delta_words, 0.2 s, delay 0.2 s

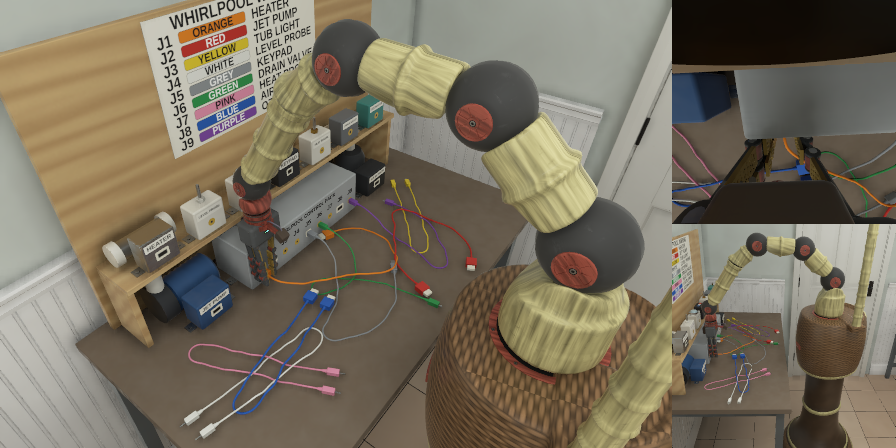R -180 875 864, 2 100 -1, 63 -1 78, 26. Base. Camera 1777, 0 64 77, 100 1 0

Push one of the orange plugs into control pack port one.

R right 2 down 1 near 1 tipaway 1 tipleft 1 close 9 B500500500
